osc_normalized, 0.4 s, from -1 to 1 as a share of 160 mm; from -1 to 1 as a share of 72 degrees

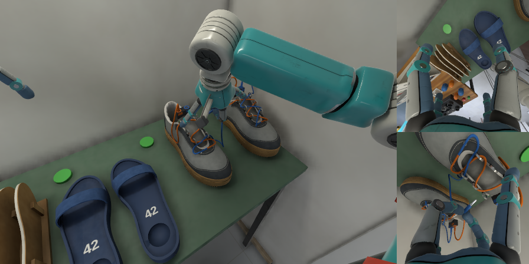R 430 -308 160, 28 -28 -92, 93 -14 33, 1, tips 0 -7 112, 89 0 115, 0 8 112, -86 0 116. L 479 88 312, 0 0 -100, 0 -100 0, 126, tips 0 73 123, 73 0 123, 0 -73 123, -73 0 123. Base. Head -36 44. Camera 142 -48 462, 58 -42 -70, -59 -81 0

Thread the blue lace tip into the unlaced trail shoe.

[0.029, 0.153, -0.113, -0.027, 0.006, -0.043, 1.00, 0.000, 0.000, 0.000, 0.000, 0.000, 0.000, 0.000, 0.000, 0.000, 0.000, 0.000, 0.000, 0.000, 0.000, 0.000, 0.000, 0.000, 0.000, -1.00, 0.000, 0.000, 0.000, 0.000, 0.000, 0.000, 0.000, 0.000, 0.000, 0.000, 0.000, 0.000, 0.000, 0.000, 0.000, 0.000, 0.000]
